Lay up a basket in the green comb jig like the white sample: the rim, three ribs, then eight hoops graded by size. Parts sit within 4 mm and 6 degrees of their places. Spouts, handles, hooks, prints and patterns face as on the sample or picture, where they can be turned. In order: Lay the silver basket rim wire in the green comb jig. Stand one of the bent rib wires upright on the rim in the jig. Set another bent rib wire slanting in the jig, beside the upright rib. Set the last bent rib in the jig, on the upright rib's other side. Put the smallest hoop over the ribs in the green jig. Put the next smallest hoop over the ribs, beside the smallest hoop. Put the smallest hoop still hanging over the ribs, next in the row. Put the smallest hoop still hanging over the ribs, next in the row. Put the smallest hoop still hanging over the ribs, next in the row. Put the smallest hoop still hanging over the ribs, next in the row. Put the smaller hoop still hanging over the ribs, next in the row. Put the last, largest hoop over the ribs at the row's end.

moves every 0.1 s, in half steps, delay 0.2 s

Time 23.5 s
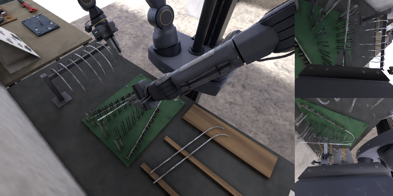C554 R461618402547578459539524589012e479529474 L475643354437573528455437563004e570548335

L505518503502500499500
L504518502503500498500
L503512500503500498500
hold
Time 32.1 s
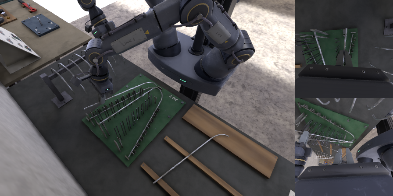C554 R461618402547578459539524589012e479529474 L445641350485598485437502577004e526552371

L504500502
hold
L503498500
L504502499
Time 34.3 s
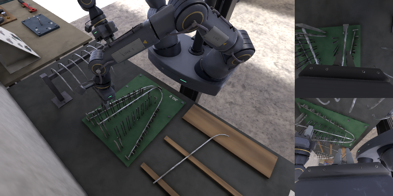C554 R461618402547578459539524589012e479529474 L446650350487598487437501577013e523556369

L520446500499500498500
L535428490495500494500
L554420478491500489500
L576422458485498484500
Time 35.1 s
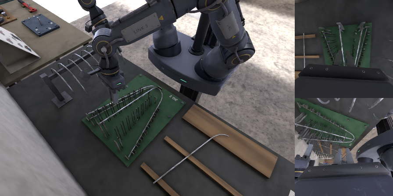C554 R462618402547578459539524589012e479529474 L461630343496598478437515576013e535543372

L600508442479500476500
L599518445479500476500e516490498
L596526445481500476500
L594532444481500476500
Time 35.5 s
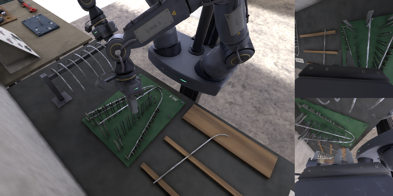C554 R461618402547578459539524589012e479529474 L484629330515591462443539572013e541538373

L589540448481500479500
L585550453482500481500
L579558455484500482500
L573568460484500482500
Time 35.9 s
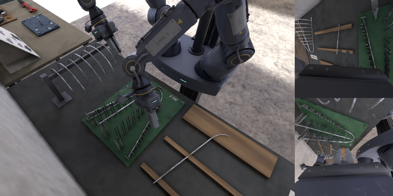C554 R461618402547578459539524589012e479529474 L503636318529582450450557566013e542538372

L563572463486500486500
L560572463489500486500
L553566464491500489500
L542554467
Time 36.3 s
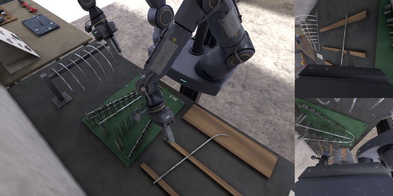C554 R461618402547578459539524589012e479529474 L518651309538572442458569559013e534544372

L532542472498500497500
L521528478
L510514487
hold
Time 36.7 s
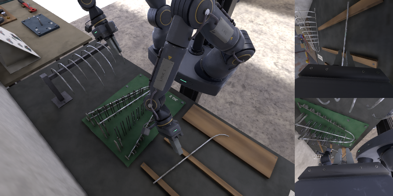C554 R461618402547578459539524589012e479529474 L526662303542568440462573556013e526554368

hold
hold
hold
L508510491
L515520480
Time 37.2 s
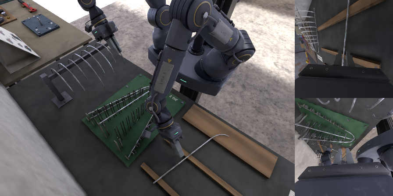C554 R461618402547578459539524589012e479529474 L526664301542568440462573556013e525555367

L519524475
L515522480500500503500
L510512490
hold
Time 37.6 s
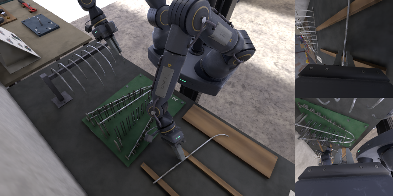C554 R461618402547578459539524589012e479529474 L528666299542568440462573556013e524558365

hold
L503500500500500500487
hold
hold
hold
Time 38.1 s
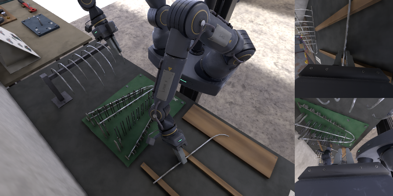C554 R461618402547578459539524589012e479529474 L530669297541568440461573556013e523559364

hold
hold
L501494502
L501478502504500505500
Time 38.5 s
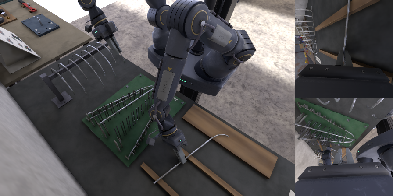C554 R461618402547578459539524589012e479529474 L530669297541568440461573556004e523559364

L501458502509500511500
L500440503518500519500
L497432505521500524500
L489442511524500527500
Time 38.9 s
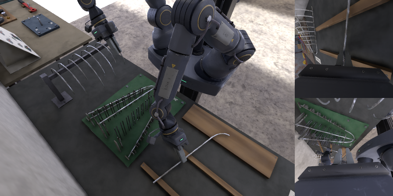C554 R461618402547578459539524589012e479529474 L529664297539572442458570558004e528554363

L484464518525500529500
L477480523525500529500
L476486524525500529500
L476488524527500527500
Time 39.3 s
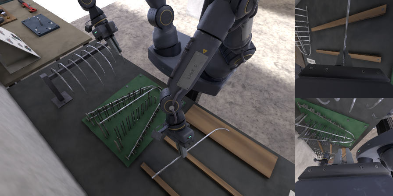C554 R461618402547578459539524589012e479529474 L527653299523586455447550569004e548540358

L476488524528500529500
L477488526526500530500
L475488527526500530500
L475488527525500529500
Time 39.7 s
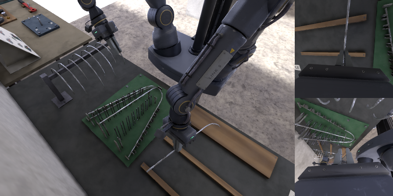C554 R461618402547578459539524589012e479529474 L521651304504596473439524576004e562537352

L476486524525500529500
L476486524525500529500
L476486524525500529500
L476488524525500529500
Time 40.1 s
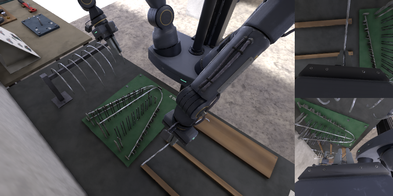C554 R461618402547578459539524589012e479529474 L516648309483598491437496577004e574538346

L477488526525500529500
L475488527526500530500
L475486527526500530500
L476486524525500529500
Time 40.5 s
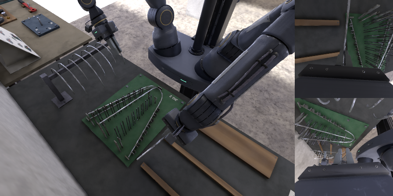C554 R461618402547578459539524589012e479529474 L510646314462592509441468574004e583541340

L476488524525500529500
L475488527526500530500
L475486527528502529500
L477486526527502527500
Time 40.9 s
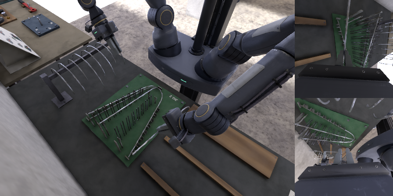C554 R461618402547578459539524589012e479529474 L505643320444579525450444566004e591547334

L476486524525500529500
L474486525525498529500
L472488529523500530500
L468492533525500531500
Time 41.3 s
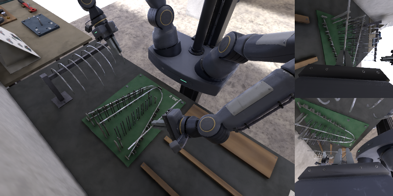C554 R461618402547578459539524589012e479529474 L499641325429559539465423553004e598558326

L463496534525500531500
L460500536523502530500
L460504536522502528500
L465514530519500524500
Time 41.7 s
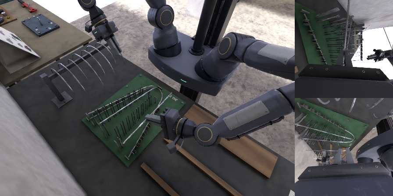C554 R462618402547578459539524589012e479529474 L492639331419534547483409538004e602573318

L473524524513498520500
L485530517507500512500
L495526509
L500516503
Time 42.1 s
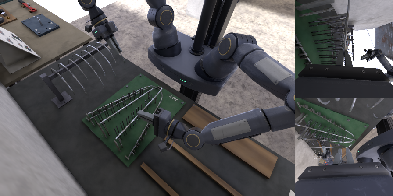C554 R461618402547578459539524589012e479529474 L484642337415512551501403525004e601594312

hold
hold
hold
hold
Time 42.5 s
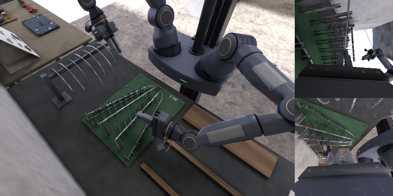C554 R462618402547578459539524589012e479529474 L483646338415510551503403524004e600599311

hold
L501496504
hold
L501498502
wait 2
L500506503
L499514506502500499500
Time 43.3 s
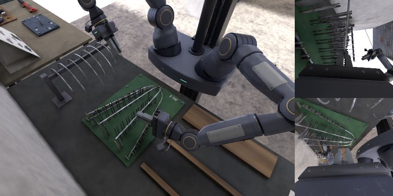C554 R461618402547578459539524589012e479529474 L483646338415510551503403524004e600599311

L499520506
L501520504
L502518503503500498500
L502516503505500496500
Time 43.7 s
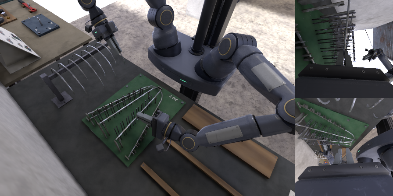C554 R461618402547578459539524589012e479529474 L483649339415510551502403523004e599601311

hold
L501502502
hold
hold
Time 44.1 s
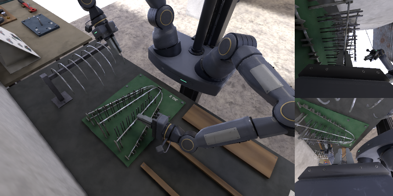C554 R461618402547578459539524589012e479529474 L483652339415511552501402521004e599603311

R501498502500500500503 L501498502500500500510
L501498502500500500509
hold
R501500502
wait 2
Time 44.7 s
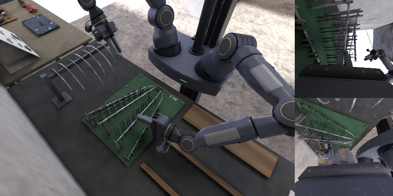C554 R461618402547578459539524589015e479529474 L483652339415511552501402521006e599603311

R496498501501502502500 L510498497
R484498500505504503500 L527494486
R469500499511506507500 L550486479493502501500
R456500499513510510500 L571478477486508501500
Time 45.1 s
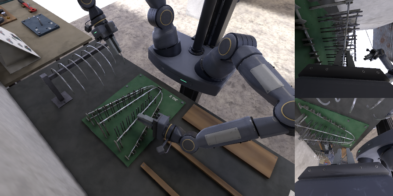C554 R461618402546579459539523589015e479529474 L485652338415511552501402521013e599603311

R443498499515512513500 L576470486478512504500
R435498498520514515500 L570464498472516507500
R431500496520514515500 L560460509469518506500
R431500496520514515500 L554462511469520506500
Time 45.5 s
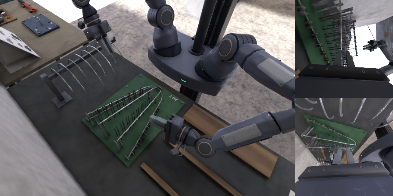C554 R450618401536586465544517588015e477530472 L499647334418516555504406533013e608593313

R430500499521514517500 L556460510468520508500
R430498499521514517500 L556462510468520508500
R430496499518516516500 L557462511468520508500
R432498500518516516500 L556462510469518506500
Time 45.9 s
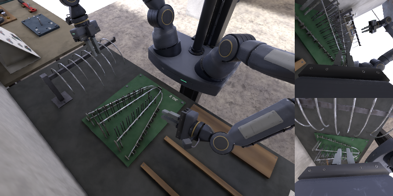C554 R435619400523594476552509585015e472531467 L511639336425526561514416553013e615580319

R432498500521514517500 L556462510469518506500
R433498499521514517500 L555464508469518506500
R435504498520514515500 L555464508469520506500
R440512499517512515500 L555462508468520508500
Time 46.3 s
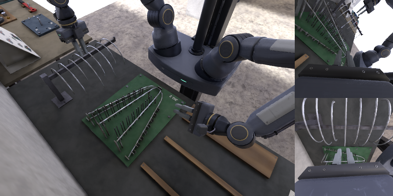C554 R422618400512598486559504581015e468534460 L521632337431535563524429566013e620567327

R456522502513508510500 L549466507472516507500
R473532501508506507500 L542472508477514503500
R486532501e483514491 L532478505482512504500
R497524502 L521486504488508504500
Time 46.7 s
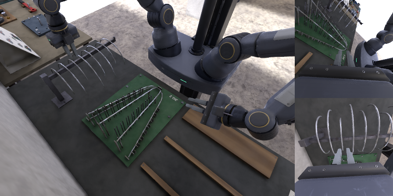C554 R409622399501600499566500575015e463537452 L534624339438548562538449577013e624555338

R500514503 L512492503494504502500
R501506502 L507496502
hold
hold
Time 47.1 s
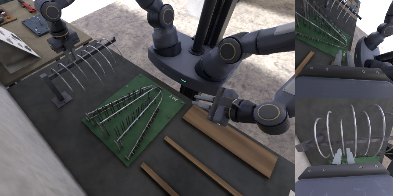C554 R407626399500600500567500575015e460539450 L537621339440552561543455579013e625550344

hold
hold
hold
R501498504
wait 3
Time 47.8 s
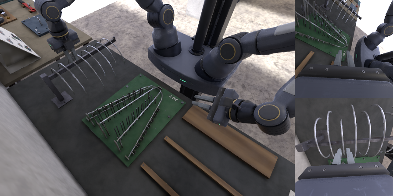C554 R408626399500600500567500575015e460539450 L537621339440551562542455579013e625550344

R500514500
R500528500501498502500
R501532502
R501526502
R501514502
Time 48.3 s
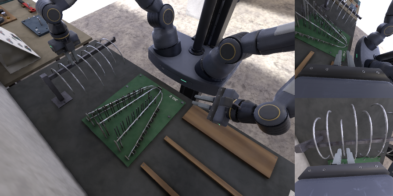C554 R407628399500600500566500575015e460540450 L537621339440551562542455579013e625550344

hold
hold
R501498502500500500485
hold
hold
